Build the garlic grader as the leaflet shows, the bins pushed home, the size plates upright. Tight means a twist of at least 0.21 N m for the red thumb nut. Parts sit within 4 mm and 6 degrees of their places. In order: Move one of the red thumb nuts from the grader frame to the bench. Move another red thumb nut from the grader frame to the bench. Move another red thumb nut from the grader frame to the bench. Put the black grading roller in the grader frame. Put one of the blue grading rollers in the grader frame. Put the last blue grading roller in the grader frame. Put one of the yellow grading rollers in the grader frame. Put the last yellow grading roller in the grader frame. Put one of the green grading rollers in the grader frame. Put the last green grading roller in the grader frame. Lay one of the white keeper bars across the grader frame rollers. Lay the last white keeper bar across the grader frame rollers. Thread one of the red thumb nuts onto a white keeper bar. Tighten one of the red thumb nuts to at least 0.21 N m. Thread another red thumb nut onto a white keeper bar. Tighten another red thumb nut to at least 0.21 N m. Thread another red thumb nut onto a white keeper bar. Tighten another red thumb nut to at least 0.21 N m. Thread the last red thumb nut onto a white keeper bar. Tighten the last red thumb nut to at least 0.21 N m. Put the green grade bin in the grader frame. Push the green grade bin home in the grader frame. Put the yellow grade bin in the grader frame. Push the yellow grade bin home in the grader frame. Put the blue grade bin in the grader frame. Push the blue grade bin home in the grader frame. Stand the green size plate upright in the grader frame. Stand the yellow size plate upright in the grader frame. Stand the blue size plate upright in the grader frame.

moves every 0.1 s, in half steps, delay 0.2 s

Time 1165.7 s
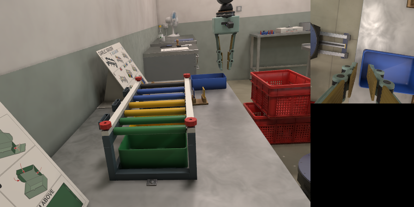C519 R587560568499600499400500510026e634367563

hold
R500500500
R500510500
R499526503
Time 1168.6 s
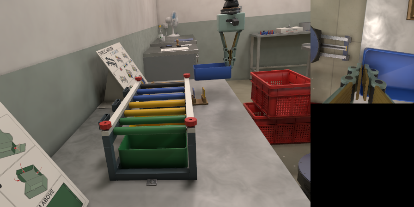C519 R589556553499600501401499511002e637363552

R489488386
R488490384
R490492383
R488494384
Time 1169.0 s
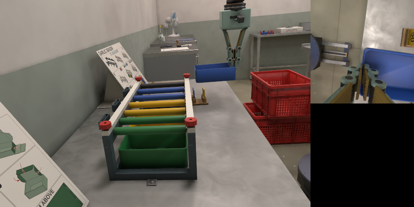C519 R587552529500600502401500511002e639362535

R487496387
R486498385
R485502384
R485508384
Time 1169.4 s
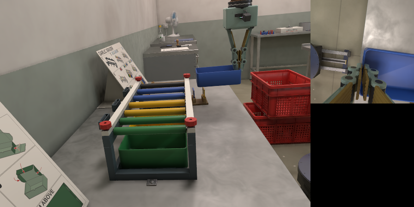C519 R585551505500600502401500511002e640363519

R485518387
R481530392
R478542398
R477556418
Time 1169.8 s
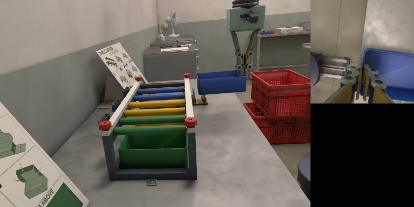C519 R582552481501600502401501511002e640369504

R480564443
R486556469
R489542488
R494522499
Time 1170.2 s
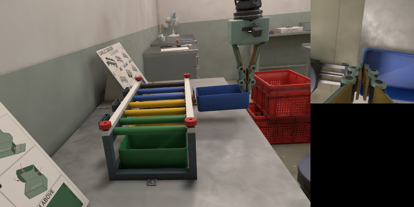C519 R578563464501600502401501511002e636380492

R497508502
hold
hold
R480500502
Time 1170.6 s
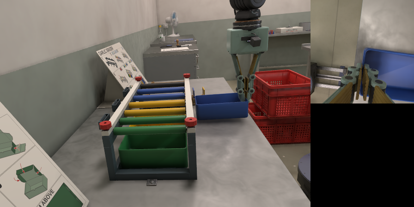C519 R576569462500600500401500511002e633384491

R455500505
R428500508
R412502510
R409504509
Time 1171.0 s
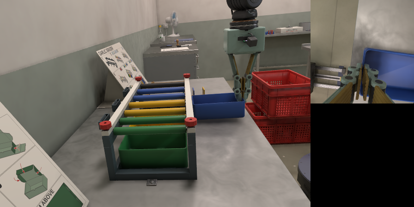C519 R572568462500600500401500511002e631386491

R414512509
R421512509
R428512508
R446510506
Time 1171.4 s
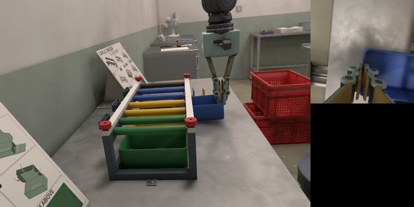C519 R554570464503600500401502511002e623396495

R463510503
R482506503
hold
R502502499
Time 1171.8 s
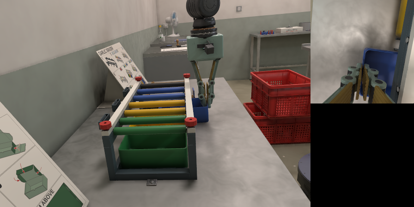C519 R542572466501600500401501511002e618403497

R502502499
hold
hold
hold
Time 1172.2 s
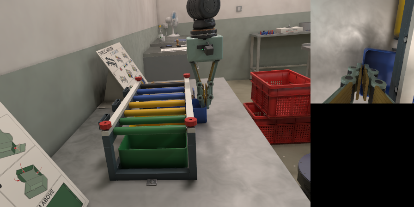C519 R541573466500600500401500511002e618404497

R500500500500500500518
hold
hold
hold
hold
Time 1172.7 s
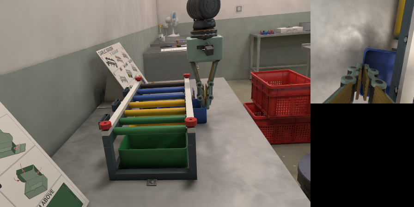C519 R541573466500600500401500511009e618404496

hold
R500488500
R500468500
R509456499500488500500
R523460498500468500500
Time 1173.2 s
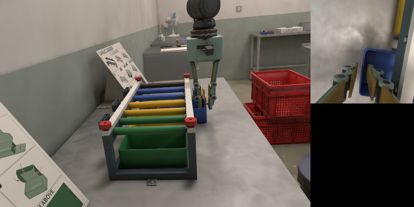C519 R541572466500600500401500511024e618403497

R537474497502450499500
R543488495502440499500
R540502494503436498503
R535510498507436500500
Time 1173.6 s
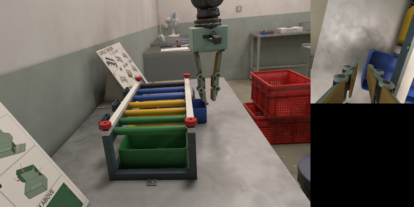C519 R545564465499600500401499490024e622395497

R523516498512438504508
R517524500517440510500
R512528499517440515504
R512528499517440517500
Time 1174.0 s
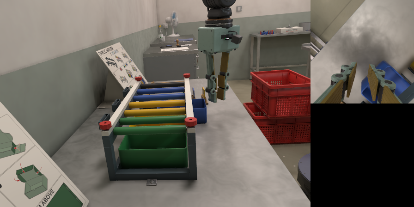C519 R552566465497600504416499446032e626392494

R509524499514444517505
R509522499511454516500
R507518500507462514500
R506516498506466513504
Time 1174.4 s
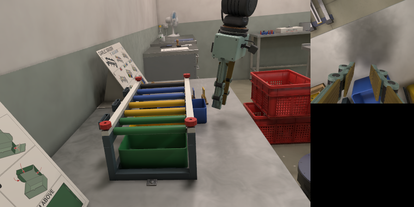C519 R555572465482598510447500415041e629392487

R503512498505474511500
R502510499503480508500
R503508501502482506500
R502508503502482506500
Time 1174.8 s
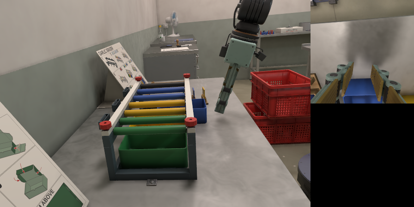C519 R556575464471595509471500404045e631391484

R502508499501482509500
R488512501502484506500
R467516501501488504500
R453516506499494503500
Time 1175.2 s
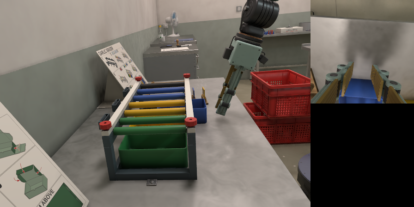C519 R556577465465593506483500401045e631392484

R451508507
R447500505
R437498504
R431500506
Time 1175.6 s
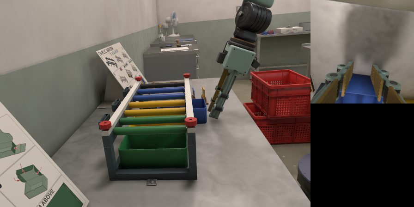C519 R549580465463593504489500401045e627396486

R431500506
R440498505
R453496503
R471498503
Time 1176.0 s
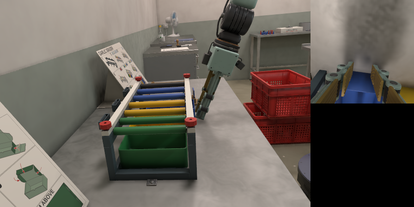C519 R535580467463593504489500401045e622401489

hold
hold
hold
R503498498500498500500
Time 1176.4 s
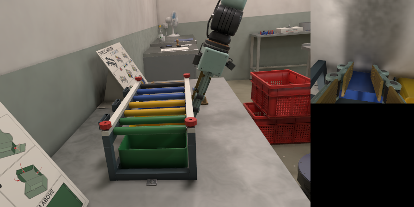C519 R529580467463593504489500401045e620403491

R519494496499498496500
R542486498499502491500
R567478505498512487500
R583472518497526482495
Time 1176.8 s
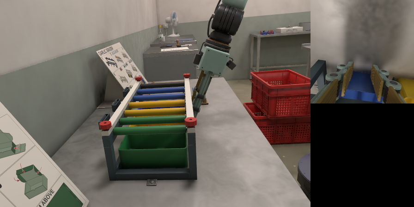C519 R530579467464593503490500401045e621402491

R590470535497542482500
R592472548496556483491
R592472556494564485500
R589472558494566485496
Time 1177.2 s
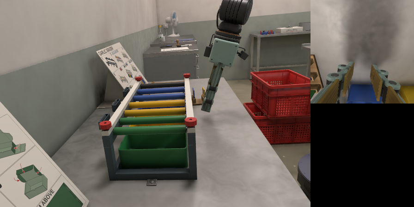C519 R546574470473596507473499404040e626393492

R590472559494566485500
R590472557493564486495
R590472557491564487500
R590474559491566487496
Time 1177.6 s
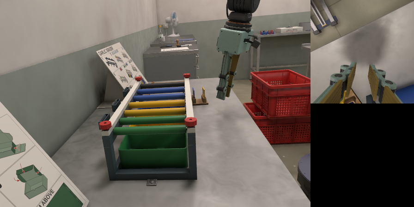C519 R565568482485598511432498426032e632382497

R589474558489566488500
R586476555489564491497
R579480550490558492500
R567486544491548494500
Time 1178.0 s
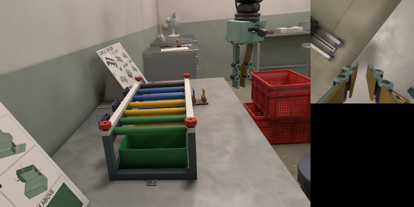C519 R584562494495600507406498465023e637372506

R550494534494536495500
R535500522497524495500
R514502510499514496500
R505500504
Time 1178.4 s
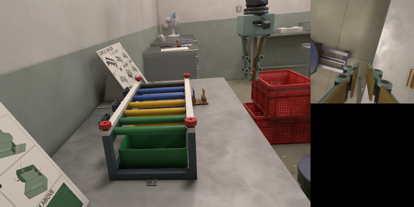C519 R598559503498600501400498500020e641364515

R500500500501500497500
hold
hold
hold
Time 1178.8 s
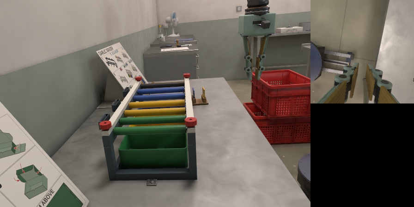C519 R600559504499600500400499506020e641364516

B506500500
B515500500
B527500500
B538500500
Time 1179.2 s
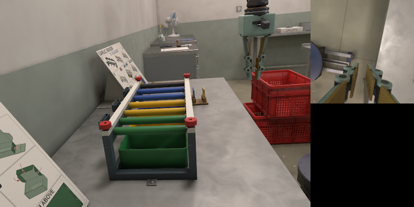C519 R600559504500600500400500506020e640364516

B547500500
B554500500
B559500500
B562500500
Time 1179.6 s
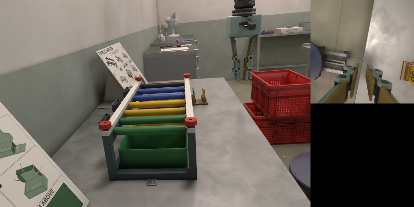C519 R585559506499600500400499506020e625364518

B564500499
B563500499
B560500500
B556500500
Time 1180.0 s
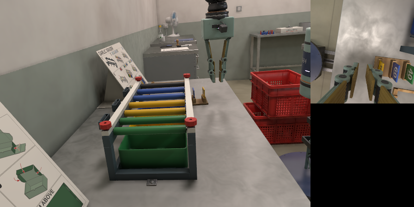C519 R559559508500600500400500506020e599364521

B550500500
B541500500
B531500500
B520500500
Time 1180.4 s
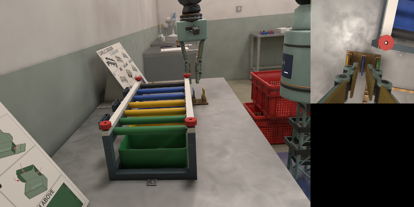C519 R535559511500600500400500506020e575364523

B510500500
hold
hold
hold
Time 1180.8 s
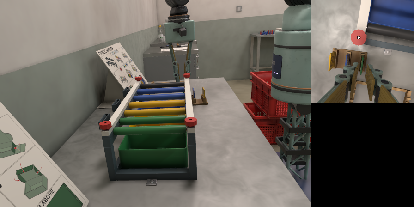C519 R525559512501600500400500506020e565364524

hold
hold
R500516500
R500532500
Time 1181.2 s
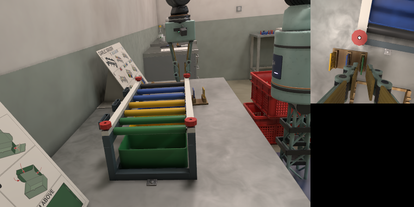C519 R526559512500600500400500506020e566364524

R500542500
R500540500
R500534500
R500528500
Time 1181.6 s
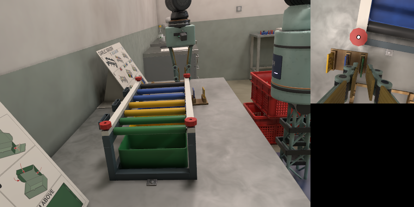C519 R525565512500600501400500506020e562369523

R502516499
R502508499
R500504500
hold
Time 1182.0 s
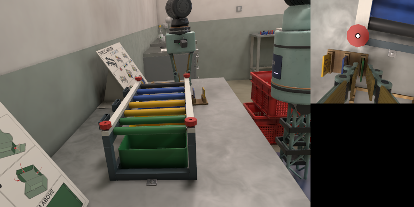C519 R525571512500600500400500506020e558373522

hold
R500500500500500500480
hold
hold
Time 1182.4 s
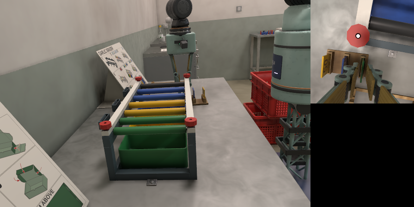C519 R526571512500600500400500506020e558373522

hold
hold
hold
hold
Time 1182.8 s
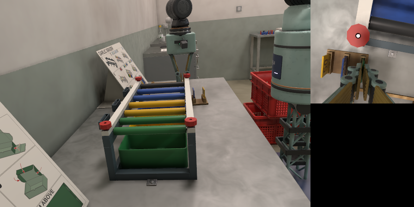C519 R526571512500600500400500506002e558373522

hold
R500480500
R500458500
R500432500
R499418498
R496406491
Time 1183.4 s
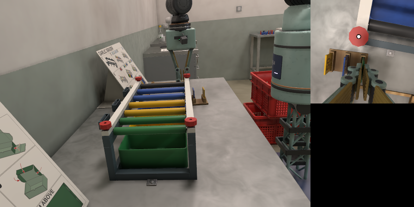C519 R526565512500600500400500506002e561370523

R489402481
R472416456
R458434432
R448456414
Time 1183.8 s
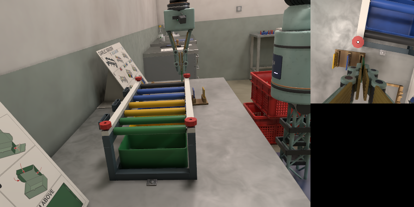C519 R524545509499600500400499506002e574357525

R445466409500502500500
R442474406
R441480405
R441484405
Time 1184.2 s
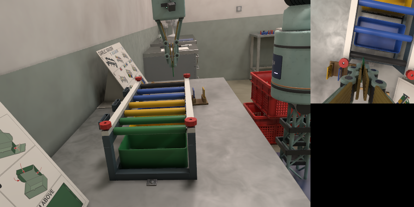C519 R513535492501600502400501507002e578356518

R443486403497502502500
R443488403
R443490403
R441492405
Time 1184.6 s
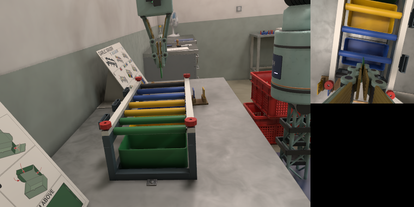C519 R501532472501600502400501508002e575362508

R441492405
R441494405497502502500
R441496405
R441498405
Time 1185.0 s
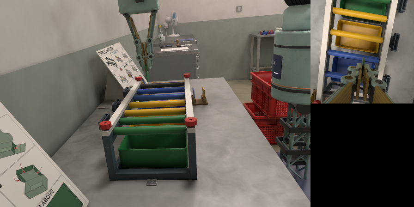C519 R489529451501600502400501508002e570372498

R441500405
R441504405496502505500
R441508405
R441512405
